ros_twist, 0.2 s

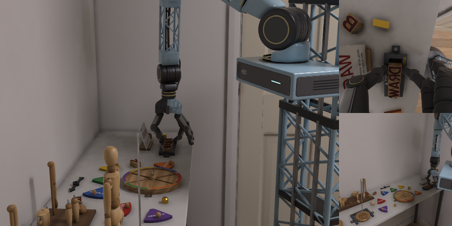R 305 -460 39, 0 0 -100, -92 40 0, 34, tips 0 -32 176, 30 94 176, 0 26 178, -30 94 176. Camera 947 1395 647, -32 -92 -25, -94 33 -1

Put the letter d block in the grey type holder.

twist: {linear: {x: 0.000, y: 0.000, z: 0.000}, angular: {x: 0.00, y: 0.00, z: 0.00}}
gripper: {position: 0.045}
thumb: {thumb_x: 0.000, thumb_y: -0.032, thumb_z: 0.001}
index: {index_x: 0.000, index_y: 0.049, index_z: -0.025}
middle: {middle_x: 0.000, middle_y: 0.036, middle_z: -0.001}
ring: {ring_x: 0.000, ring_y: 0.049, ring_z: -0.025}
